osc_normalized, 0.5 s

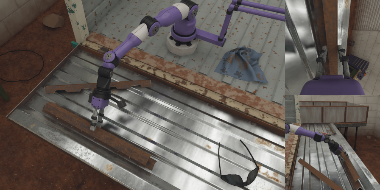R 590 -95 49, 66 13 -74, 74 0 67, 30. Camera 909 289 901, -51 -29 -81, -49 87 0

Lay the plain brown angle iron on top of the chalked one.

[-0.001, 0.003, -0.137, 0.006, -0.006, 0.013, 0.55]
